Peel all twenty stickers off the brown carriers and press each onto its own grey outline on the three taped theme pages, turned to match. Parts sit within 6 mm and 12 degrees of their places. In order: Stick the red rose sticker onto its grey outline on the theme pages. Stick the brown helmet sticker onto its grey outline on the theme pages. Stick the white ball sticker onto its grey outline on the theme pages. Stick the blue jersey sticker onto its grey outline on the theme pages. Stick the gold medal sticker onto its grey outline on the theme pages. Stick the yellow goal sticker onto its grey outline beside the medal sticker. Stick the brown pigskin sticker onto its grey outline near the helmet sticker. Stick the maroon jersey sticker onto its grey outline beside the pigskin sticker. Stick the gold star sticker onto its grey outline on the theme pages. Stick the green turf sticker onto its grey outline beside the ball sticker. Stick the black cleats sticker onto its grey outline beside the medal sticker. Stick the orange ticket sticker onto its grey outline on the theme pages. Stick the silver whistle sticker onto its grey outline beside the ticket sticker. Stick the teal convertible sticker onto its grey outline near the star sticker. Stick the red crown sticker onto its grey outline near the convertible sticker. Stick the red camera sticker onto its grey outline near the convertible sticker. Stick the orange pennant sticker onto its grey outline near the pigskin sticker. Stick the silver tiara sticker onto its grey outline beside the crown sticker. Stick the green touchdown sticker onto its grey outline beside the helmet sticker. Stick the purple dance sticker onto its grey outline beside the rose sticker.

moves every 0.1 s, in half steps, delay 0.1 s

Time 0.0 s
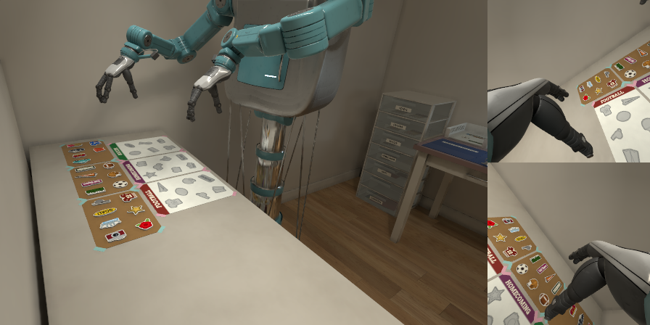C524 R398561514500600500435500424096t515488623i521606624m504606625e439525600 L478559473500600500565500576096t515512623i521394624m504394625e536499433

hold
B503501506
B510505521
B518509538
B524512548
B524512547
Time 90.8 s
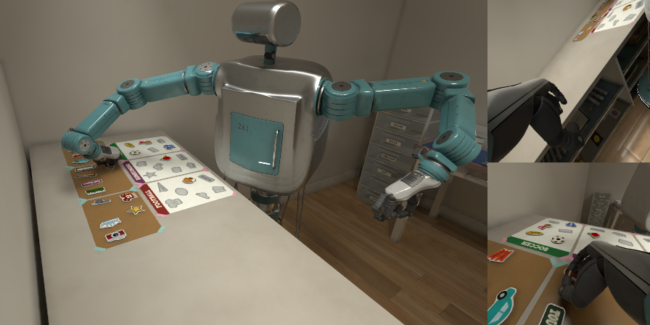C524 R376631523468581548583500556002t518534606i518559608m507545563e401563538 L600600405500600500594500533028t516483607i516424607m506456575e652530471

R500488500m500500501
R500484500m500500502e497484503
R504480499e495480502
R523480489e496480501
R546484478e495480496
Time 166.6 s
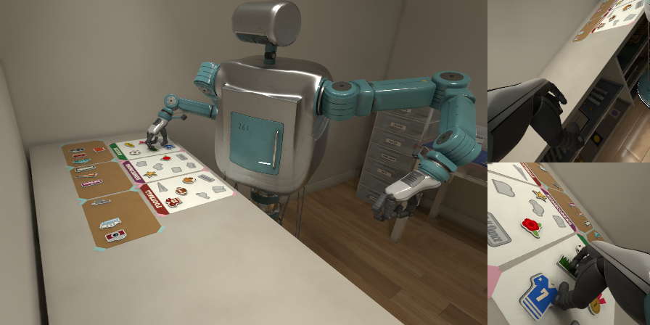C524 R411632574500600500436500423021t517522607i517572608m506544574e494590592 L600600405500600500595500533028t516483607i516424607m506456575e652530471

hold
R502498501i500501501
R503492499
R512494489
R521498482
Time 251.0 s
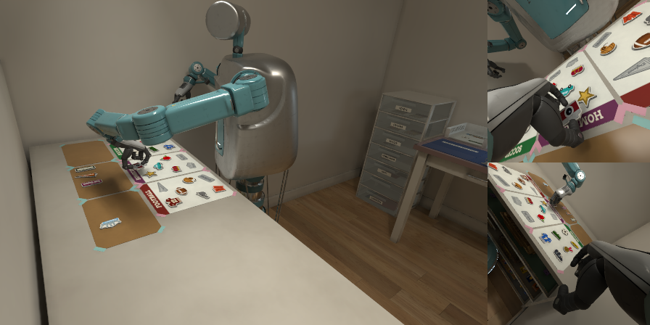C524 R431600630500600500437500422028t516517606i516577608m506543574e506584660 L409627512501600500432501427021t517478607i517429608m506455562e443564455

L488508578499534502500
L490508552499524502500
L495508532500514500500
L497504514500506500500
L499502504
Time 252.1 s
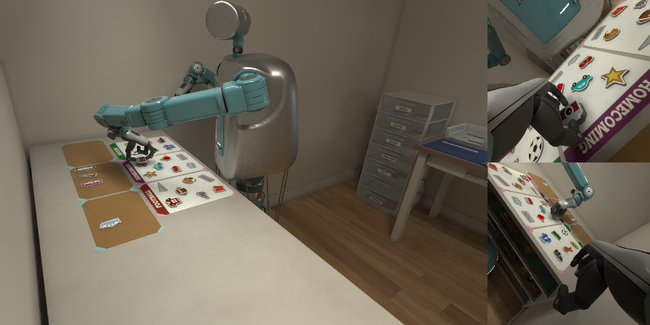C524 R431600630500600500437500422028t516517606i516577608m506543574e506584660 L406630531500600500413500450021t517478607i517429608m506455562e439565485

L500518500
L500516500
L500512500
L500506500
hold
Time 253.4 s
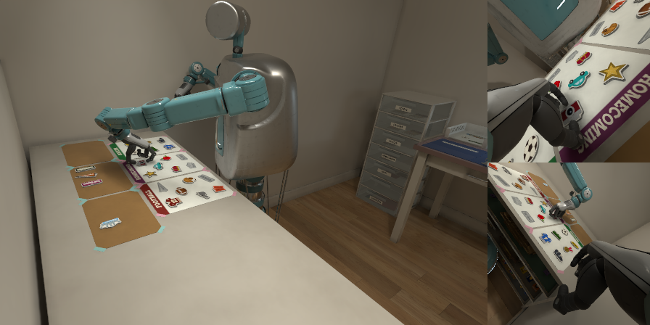C524 R431600630500600500437500422028t516517606i516577608m506543574e506584660 L406633531499600500413499450025t517481606i517427608m506455562e440567487

L511486506m500501506
L528496516m500499507e499498472
L541506523m500500506e500504468
L531512515m500500506e501508484
L511514506m500501504
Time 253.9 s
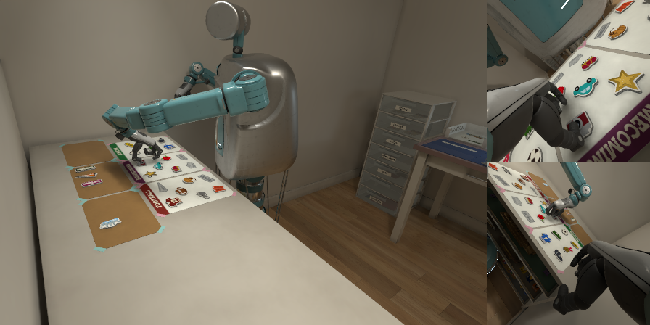C524 R431600630500600500437500422028t516517606i516577608m506543574e506584660 L413632535499600500413499450027t516482606i516424608m506456571e439566481

hold
L500504500m500500501
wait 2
L500490500t500495500i500505500
L497478497500496500500t500498500i500503499
L479472482500478500500t500495499i501505498m500500497
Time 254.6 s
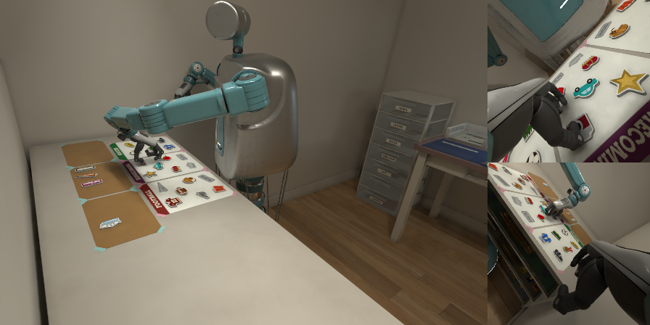C524 R431600630500600500437500422028t516517606i516577608m506543574e506584660 L413631535499600500413499450023t516480606i516427608m506456574e440567480

L457474464500458500500t501492498i501507497
L437478444500436500500t501498500i500501500m500500501
L421480430500418500500i500501501m500500502e507486424
L414484424502410501500t500503501i499497502e510486423
L413490423502410501500m500500501e515492433
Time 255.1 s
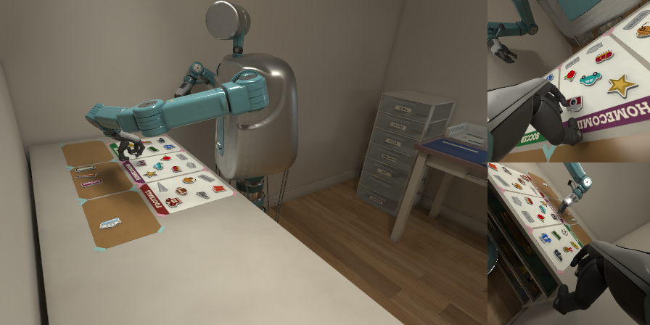C524 R431600630500600500437499422028t516517606i516577608m506543574e506584660 L398625522500600499452499412017t517476606i517431607m506456574e440564467

L412500425502410501500e515498446
L416508426500412500500e513498456
L427512436500424500500
L442512448499440502500
L459514465499460502500
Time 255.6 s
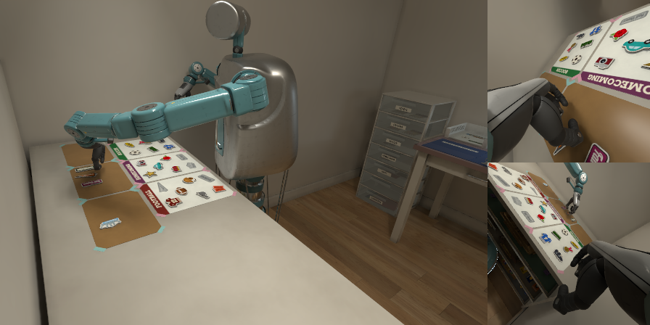C524 R431600630500600500437500422028t516517606i516577608m506543574e506584660 L376626503501600500527500404019t517477606i517429608m506456574e443563453

L476512479499476502500
L488506492499488502500
hold
L499500502500500500500
hold
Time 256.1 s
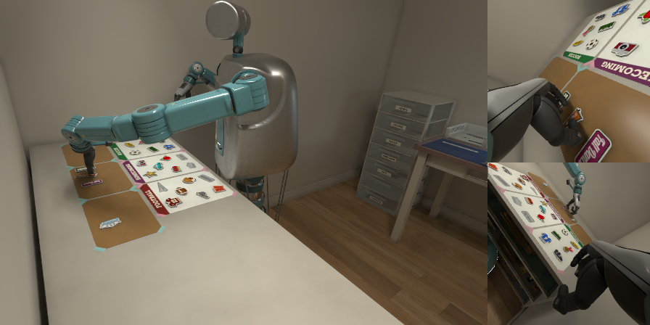C524 R431600630500600500437500422028t516517606i516577608m506543574e506584660 L371628499500600500543500410019t517477606i517429608m506456574e444563452

hold
hold
L503512499
L503522499
L502526501
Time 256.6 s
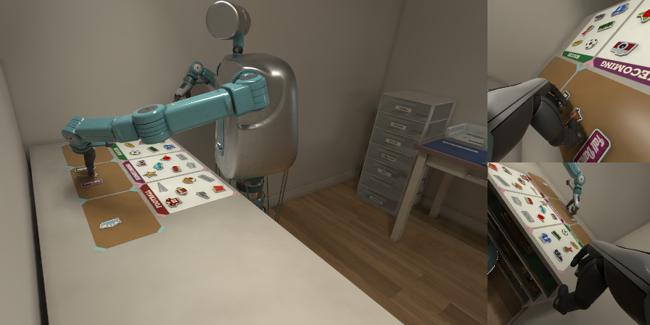C524 R431600630500600500437500422028t516517606i516577608m506543574e506584660 L372629499500600500542500409019t517477606i517429608m506456574e444564453

L502522501
L500518500
L500514500
hold
L500502500
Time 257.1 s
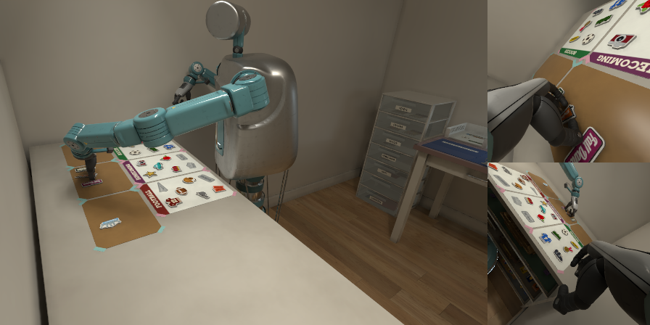C524 R431600630500600500437500422028t516517606i516577608m506543574e506584660 L372634499500600500542500409019t517477606i517429607m506456574e444567455

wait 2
Lt501495500i501505500
Lt501489500i501510500
Lt500497499i500502499m500500499
Lt500495498i501504498m500500497
Lt501491496i502508496
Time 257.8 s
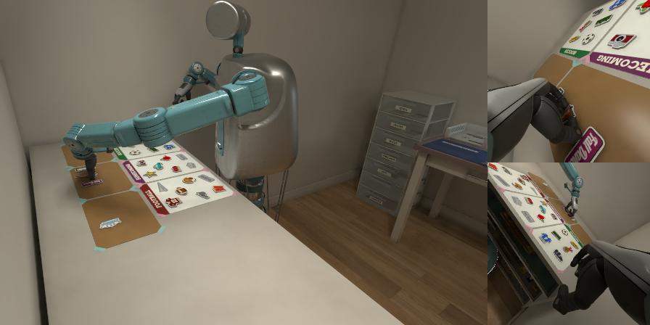C524 R431600630500600500437500422028t516517606i516577608m506543574e506584660 L372634499500600500542500409013t517473606i517433607m506456574e444567455

Lt501490496i502509496m500500497
L500500500t501488496i501511496m500500497
L500498500m500500497
L500496500i502511496m500500497
L500496500i502511495m500500497
L500496500
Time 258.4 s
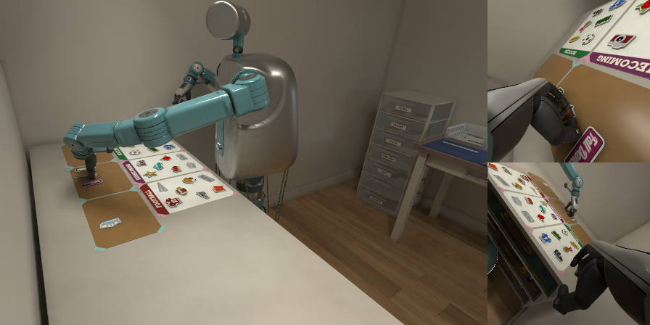C524 R431600630500600500437500422028t516517606i516577608m506543574e506584660 L372634499500600500542500409012t517472607i517434608m506456568e444567454

L502496501t502488495m500500497
L503496503
L503496503
L502496501m500499498
L503498499
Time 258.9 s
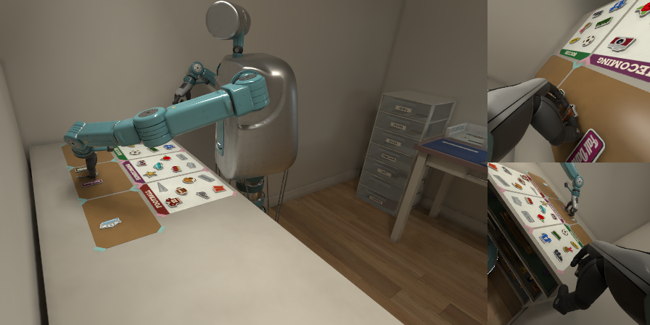C524 R431600630500600500437500422028t516517606i516577608m506543574e506584660 L372633499500600500542500409011t518472607i517434607m506456565e444566454

L502498501
L502496501
L502492501
L500490500
L500478500
